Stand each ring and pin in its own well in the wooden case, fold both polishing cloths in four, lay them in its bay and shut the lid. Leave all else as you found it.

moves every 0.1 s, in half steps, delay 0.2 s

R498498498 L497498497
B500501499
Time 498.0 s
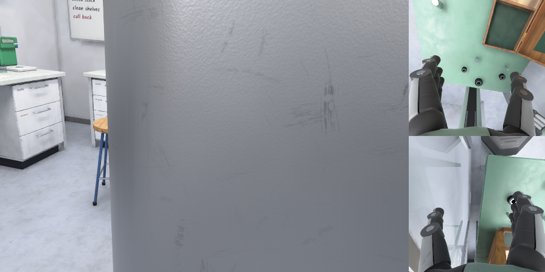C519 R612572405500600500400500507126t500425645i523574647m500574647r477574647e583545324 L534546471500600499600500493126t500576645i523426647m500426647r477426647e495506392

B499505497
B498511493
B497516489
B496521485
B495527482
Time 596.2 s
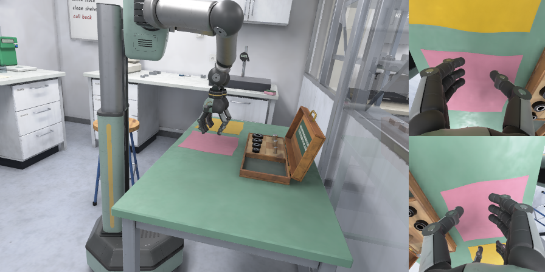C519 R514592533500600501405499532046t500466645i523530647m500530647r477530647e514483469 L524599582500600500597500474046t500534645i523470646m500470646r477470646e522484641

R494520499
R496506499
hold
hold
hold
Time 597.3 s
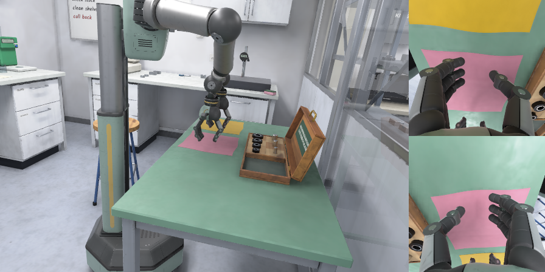C519 R512599531499600500403499526046t500468645i523531647m500531647r477531647e514487469 L524599582500600500597500474046t500533645i523469646m500469646r477469646e522484642

R497502503 L496502501
R493520504500498498500 L490520502500498500500
R487538507 L484540503498496500500
R487542507498498498500 L486544503
R493536504 L490538502500498498500
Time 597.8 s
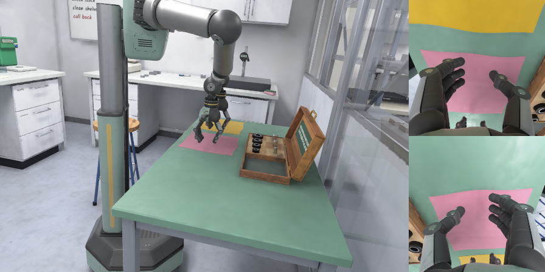C519 R511602532500600500403500525046t500468645i523531647m500531647r477531647e514489470 L523602582500600500597500475046t500533645i523469646m500469646r477469646e522485642

R495530503500498500500 L492530500
R496524501 L494524501
R498512500 L498514502
hold
hold
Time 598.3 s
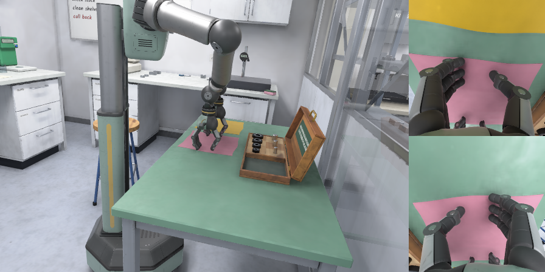C519 R510610533500600500403500524045t500468645i523530646m500531646r477530646e515495473 L522611582500600500597500477046t500533645i523469646m500469646r477469646e521492640

Rt500504500i500497500m500497500r500497500 Lt500496500i500503501m500503501r500503501
Rt500505500i500496500m500495500r500495500 Lt500495500i500504501m500504501r500504501
Lt500495500m500505500r500505500
R498506500t500505500i500496500m500495500r500495500 Lt500495500i500505500m500505500r500505500
Rt500505500i500496500m500496500r500496500 Lt500495500i500505500m500505500r500505500
Rt500505500i500496500m500496500r500496500 Lt500495500i500505500m500505500r500505500
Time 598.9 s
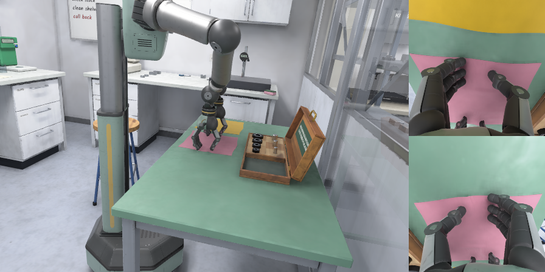C519 R510610533500600500403500523040t500470645i523528646m500527646r477527646e515495472 L521611582500600500597500476040t500530645i523472647m500472647r477472647e521492640

Rt500505500i500496500m500496500r500496500 Lt500495500i500505500m500505500r500505500
Rt500505500i500496500m500496500r500496500 Lt500495500i500504500m500505500r500505500
Rt500505500m500496501r500496501 Lt500495500i500504500m500505500r500505500
Rt500505500i500497501m500496501r500496501 Lt500495500i500504500m500504500r500504500
Rt500504500i500497501m500496500r500496500 Lt500495500i500504500m500504500r500504500
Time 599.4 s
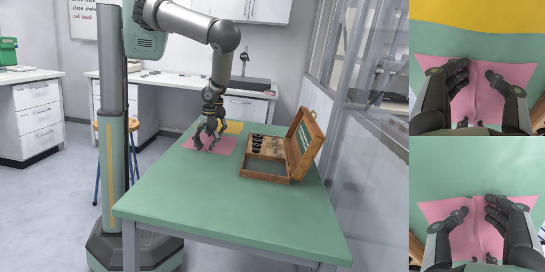C519 R510610533500600500403500524029t500476645i523523646m500522646r477522646e515495473 L522611582500600500597500477028t500524645i523478646m500479646r477479646e521492640

Rt500504500i500496500m500495500r500495500 Lt500495500m500504500r500504500
Rt500504500i500496500m500495500r500495500 Lt500496500i500503500m500504500r500504500
Rt500504500i500496500 Lt500496500i500503500m500504500r500504500
Rt500504500m500496500r500496500 Lt500496501i500503501m500504501r500504501
Rt500504501i500497501m500496501r500496501 Lt500496501i500503501m500504501r500504501
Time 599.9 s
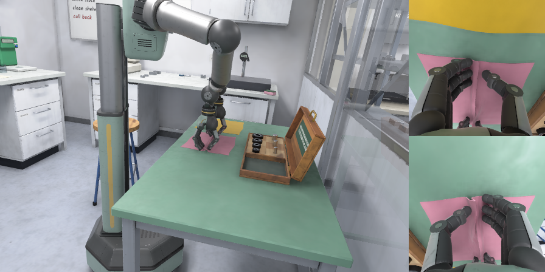C519 R510610533500600500403500523017t500481644i523517646m500516646r477515646e515495472 L522611582501600500597499477015t500518645i523483646m500485646r477485646e521492640

Ri500497501m500496501r500496501 Lt500496500i500503500m500504500r500504500
Rt500504501i500497501m500496501r500496501 Lt500495500i500504500m500505500r500505500
Rt500505500i500496500m500495500r500495500 Lt500499500i500504500m500506500r500505500
Rt500505500i500495500m500495500r500495500 Li500504500m500503500r500505500
Rt500505500m500495500r500495500 Li500504501m500500499r500506500
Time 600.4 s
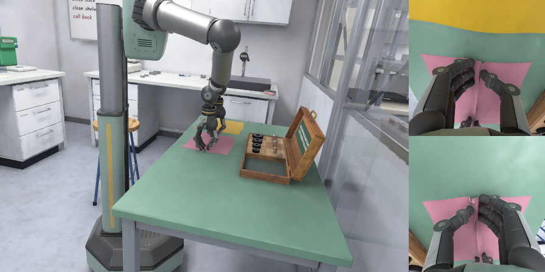C519 R510610533500600500403500523006t500486645i523512646m500510647r477509647e515495472 L522611582501600500597499477007t500514645i523488646m500489647r477491647e521492640

Rt500499500i500496500m500495500r500495500 Li500504500r500506499
Ri500496500m500499500r500495500 Li500505500r500506500
Rt500500499i500496500 Li500505500
Ri500496501m500501500 Li500505500m500499501
Ri500496500 Li500505500
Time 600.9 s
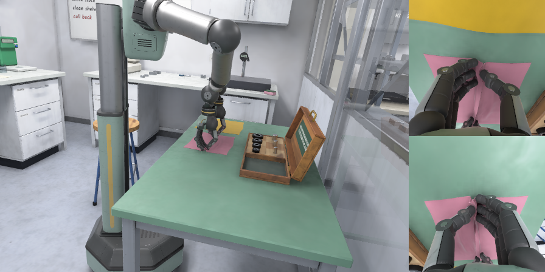C519 R510610533500600500403500523001t500488645i523506646m500506647r477503647e515495472 L522611582501600500597499477007t500514645i523494647m500490646r477497647e521492640

Ri500501500m500499500 Lt500496499i500501499m500501500r500502499
Rt500504498i500500499m500497499r500497498 Lt500492497i500502498m500503499r500504498
Rt500508497i500499498m500496498r500496498 Lt500490496i500502498m500504498r500505497
R500506498t500509497i500497499m500495498r500495498 Lm500503499
Rt500508497 L497504503
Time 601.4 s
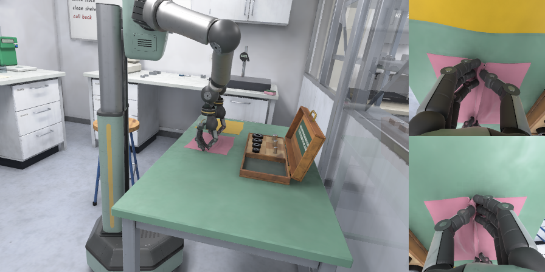C519 R510610533500600500403500523001t500488645i523503646m500506646r477501647e515495472 L522611582501600500597499477005t500514645i523498646m500491646r477500647e521492640

hold
R498496498 L497496503
R498482500 L496480501
R498466502 L498464500
R497452503 L496452501r500503499
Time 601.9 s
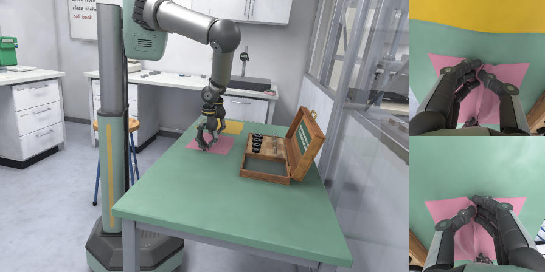C519 R510610533500600500403500523000t500489644i523500645m500507646r477499646e515495472 L522611582500600500597500476002t500511644i523499645m500491646r477501646e521492640

R497452503 L496454501
R497462505 L498462500
R499476504 L498476500i500501500
Lm500503499
hold
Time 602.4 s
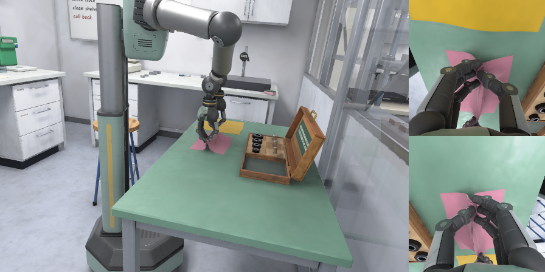C519 R510600533500600500403500524000t500489644i523500645m500507646r477498646e515489471 L521600582500600500597500477000t500509643i523500645m500491646r477502646e522486642

hold
hold
hold
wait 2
R507478496500500498500 L507478496
R516454490499500496500 L518454490500500498500e502466498
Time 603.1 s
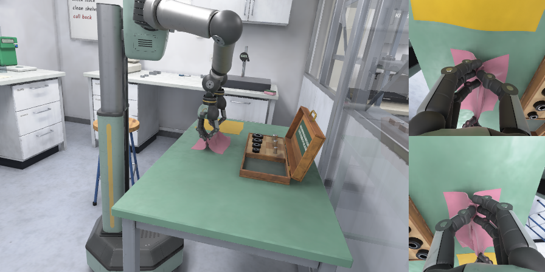C519 R510599533500600500403500524000t500489644i523500645m500507646r477498645e515489471 L521599581500600500597500477000t500509643i523500645m500491646r477502645e522485642

R527434484499500496500 L527434484499500496500e502450491
R534426480499500496500 L532426479499498494500
R545428474499498494500 L543430474499498494500
R553440470499498494500 L553442470499498494500
R566456465499500494500 L564456463499500494500
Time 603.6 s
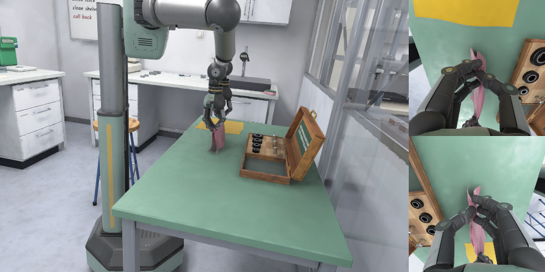C519 R517585529503600499403503523000t500489644i523500645m500507646r477497645e511480466 L528585577503600499597497477000t500509643i523500645m500491646r477502645e522475641

R571472460497500495500 L571472462499500494500
R574490457497498495500 L573488459499498494500
R575500459499498494500 L572500457499498494500
R564506463 L564506463
R549508471499500496500 L549508471499500496500
